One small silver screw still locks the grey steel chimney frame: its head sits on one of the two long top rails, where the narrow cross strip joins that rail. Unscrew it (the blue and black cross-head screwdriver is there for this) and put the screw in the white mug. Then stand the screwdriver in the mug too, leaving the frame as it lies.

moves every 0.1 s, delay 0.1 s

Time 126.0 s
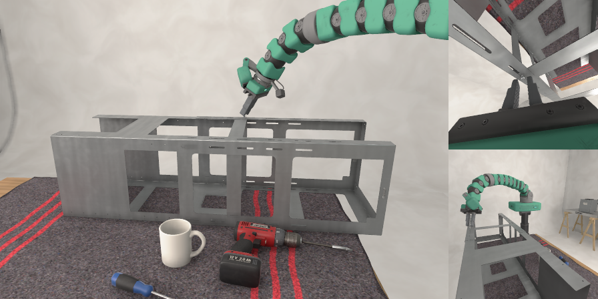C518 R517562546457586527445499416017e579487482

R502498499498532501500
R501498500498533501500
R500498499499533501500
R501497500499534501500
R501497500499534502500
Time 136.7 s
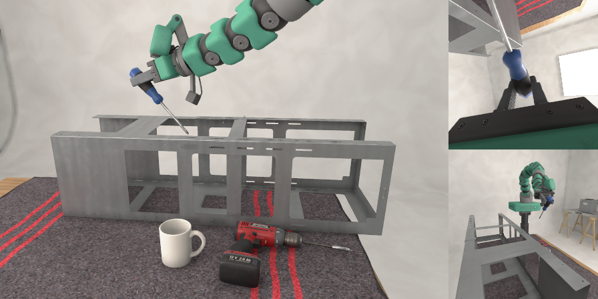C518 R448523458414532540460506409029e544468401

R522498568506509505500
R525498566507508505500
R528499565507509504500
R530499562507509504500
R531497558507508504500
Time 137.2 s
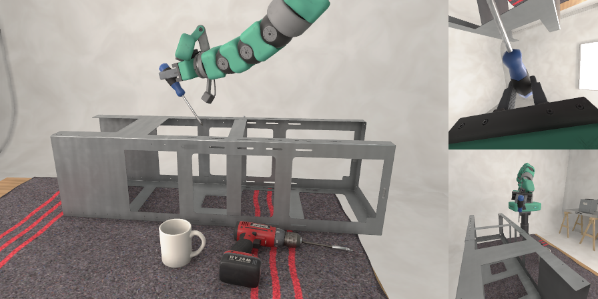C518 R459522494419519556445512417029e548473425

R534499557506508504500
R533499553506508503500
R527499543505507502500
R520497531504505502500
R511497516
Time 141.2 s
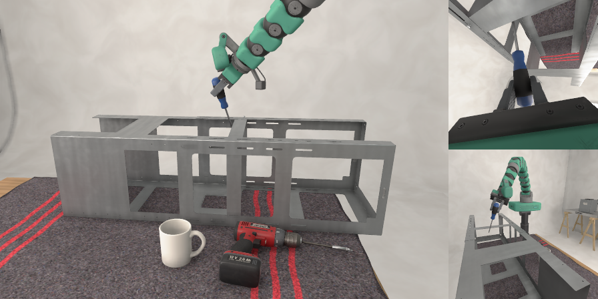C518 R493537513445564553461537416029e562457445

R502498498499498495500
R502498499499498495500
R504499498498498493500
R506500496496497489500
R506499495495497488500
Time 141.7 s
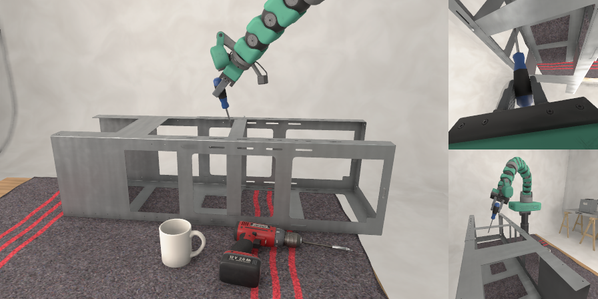C518 R495538512450572548469537412029e566457448

R506497494494497489500
R507497494493497489500
R508496493492497489500
R507496492492498489500
R508495492491499489500
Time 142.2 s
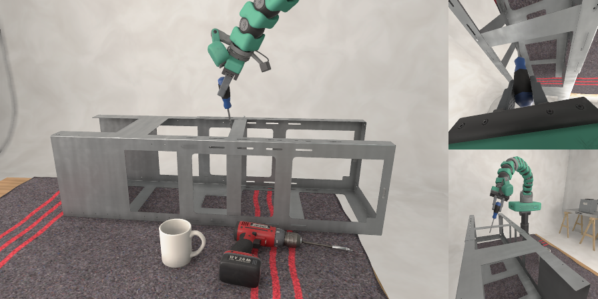C518 R498538508463586535482531407029e562457447

R508495493491500490500
R508496493491500491500
R505497495494500493500
hold
hold
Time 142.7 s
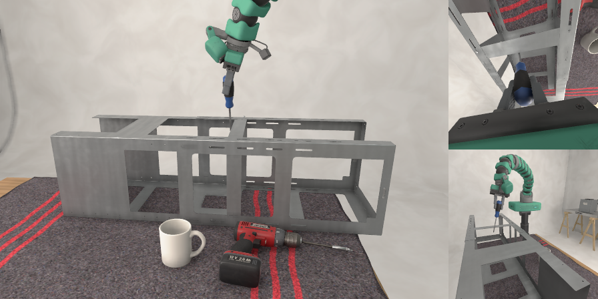C518 R501537505477594523487520403029e556458447

hold
hold
R499489499500500500490
R496478500
R494467501500501500500
R494464503500504501500
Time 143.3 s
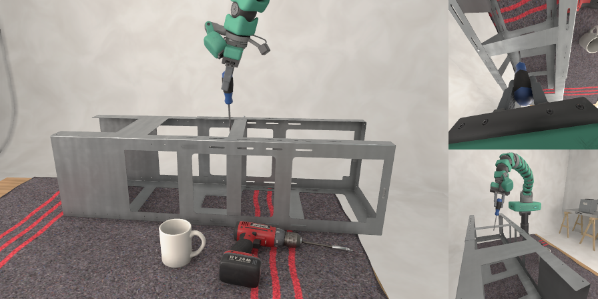C518 R500532505477594523487520403029e555456446

R499470508500511503500
R506484512499518504500
R510493516499522506500e500508499
R512497516499524506500e501510498
R512498516500524506500e500510497
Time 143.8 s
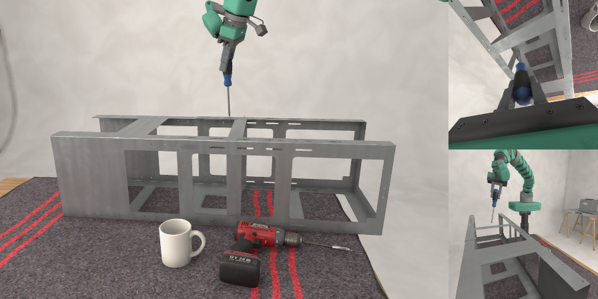C518 R501521510477594527463517409029e553456445

R512497516500524506500
R512498515500524506500
R513498515500524506500
R513499514499524506500
R513499515499524506500
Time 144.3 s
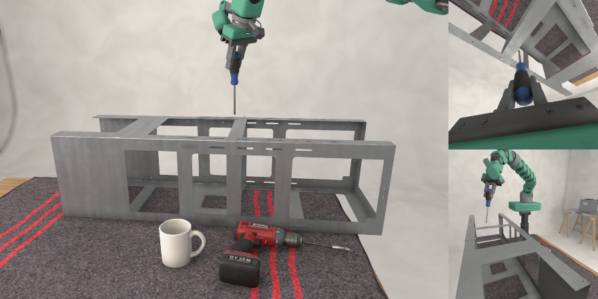C518 R507520519480591535425509434029e552463444

R512498516500524506500
R513499515499524506500
R513498515499524506500
R514499516499524506500
R512499514499524506500
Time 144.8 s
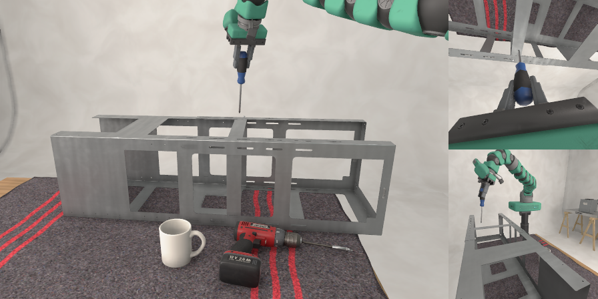C518 R514520527487590541403497474029e550472448

R514499514499524506500
R514499516499524506500
R513499515499522506500
R509503511499517505500
R505507508500511503500
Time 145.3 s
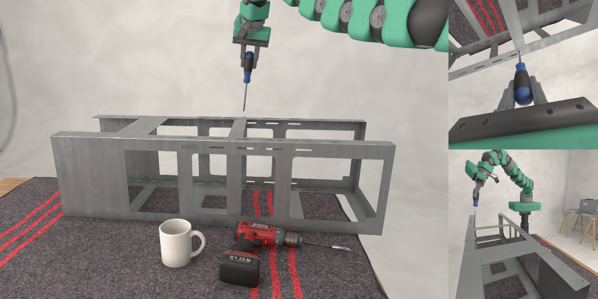C518 R520520535495590543403486518029e551477455

R502505504500505501500
hold
hold
R501498500
hold
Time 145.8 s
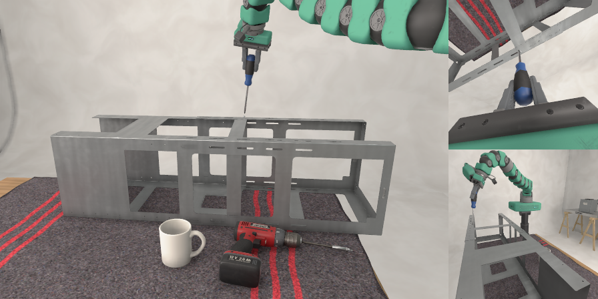C518 R521523537497590543405483528029e551478458

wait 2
R501500504
R501502508
R501503510499500501500
R501503510
R502503508499500501500
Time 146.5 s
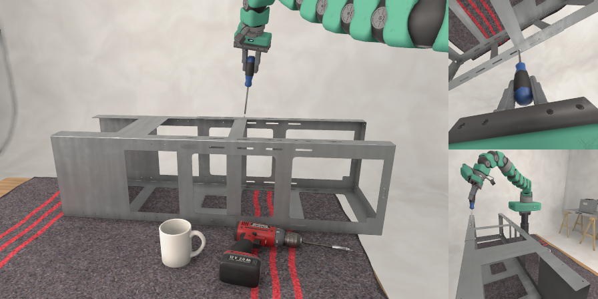C518 R521524540497591542405484528029e553477461

R501504504
R499504501
R500504501
hold
hold
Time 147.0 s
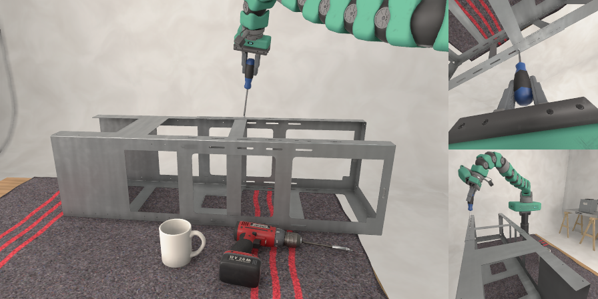C518 R521526542496591541406483528029e554478464

hold
hold
R500501500501493500500
R499501500502485498500
R498500500502477496500e508485494
R497500500502472495500
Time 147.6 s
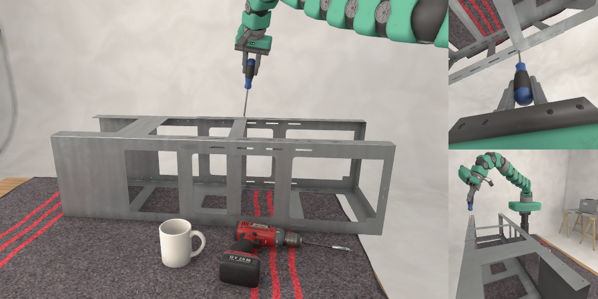C518 R522526542493590542403484519029e555475462

R498500499503469495500
R497500498504467495500
R498500498503466495500
R498500498502466495500
R498500498502467495500
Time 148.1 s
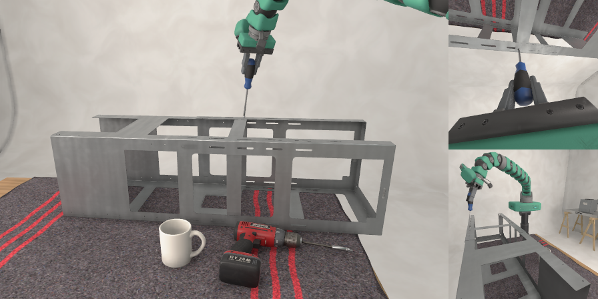C518 R520526542479589540407494465029e564463463

R498500498503467495500
R499501498503467495500
R499501498503467495500
R499501497503467495500
R499500498503468495500
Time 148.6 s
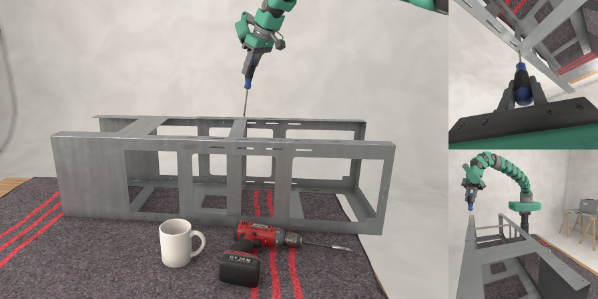C518 R519526541466590529443505418029e571462470

R499500499502473496500
R499500499502479497500
R500500499501486499500
R500500499501491499500
hold
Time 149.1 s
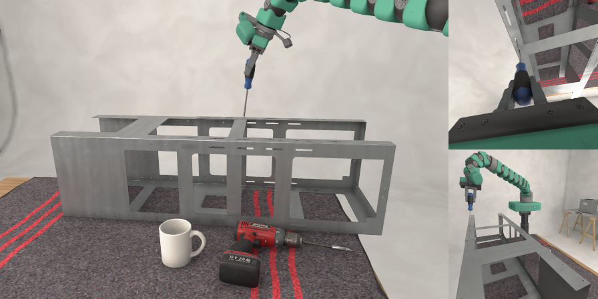C518 R519526540463591517483512402029e573470477

hold
hold
R500496499
R501493499500501501500
R501491499499509501500
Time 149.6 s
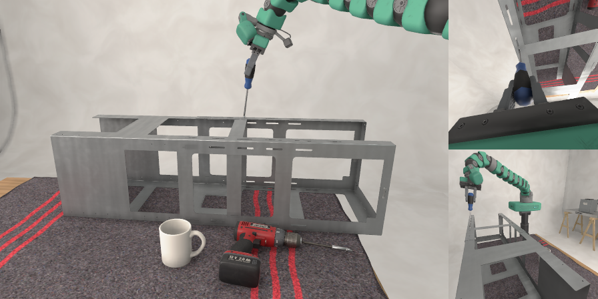C518 R519526540463591517487513402029e573471477

R502491500498519502500
R501493502498531504500
R503495502497540505500
R503497502496543506500
R502498503496544507500
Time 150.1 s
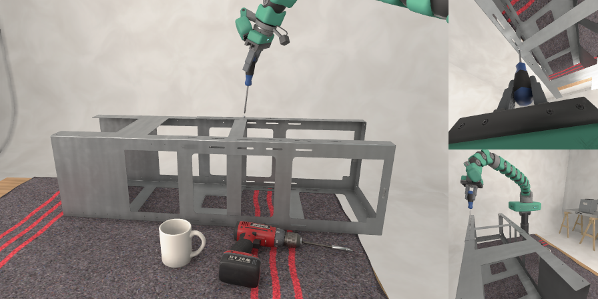C518 R520523540467590527446506416029e571462470

R504496502496545507500
R503497502497544506500
R503498502497544506500e474517490
R504498501496542506500e479518496
R504497501497536505500e482518502
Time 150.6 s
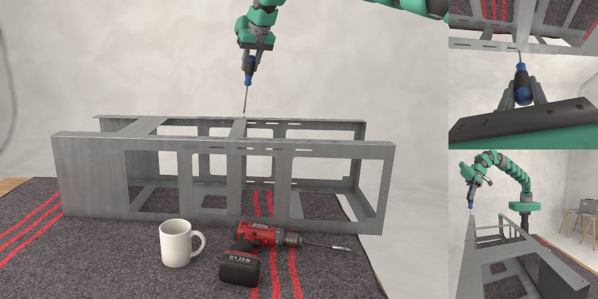C518 R520524541483590540402490481029e561465462

R504500500497529504500e487517506
R501498500498519503500e494514507
R502500500498510502500
R501498500499504501500e500505504
hold
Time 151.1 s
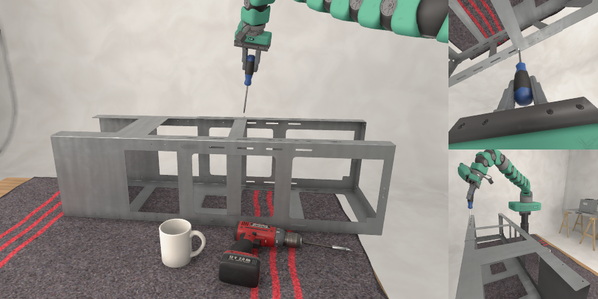C518 R522523542496591540405483527029e556473464

hold
hold
hold
R502501501
R502504502
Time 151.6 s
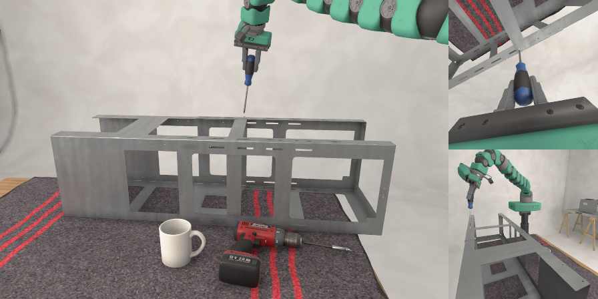C518 R522523542496591540405484528029e556473465

R502504502
R501503501
R501503500
R500503500
R501501500
